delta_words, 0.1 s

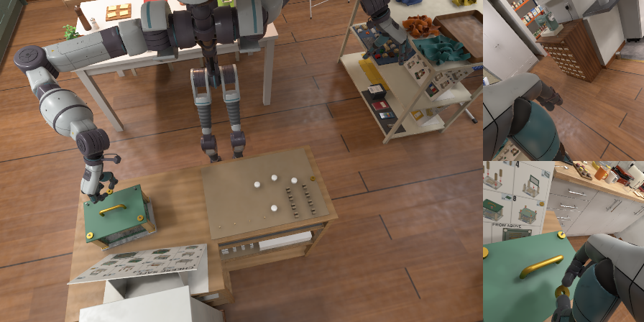R -582 1007 473, 7 99 10, -56 12 -82, 8, tips 25 36 134, 27 72 136, 9 56 79. L 573 800 979, 1 100 0, -96 1 27, 119, tips 22 14 152, 30 -130 154, 6 -130 154. Base. Camera 1210, -3 86 52, 100 4 0

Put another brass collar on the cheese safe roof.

R left 59 down 8 near 19 tipaway 0 close 8t500502498i501494497m500500500 L near 1 tipaway 0
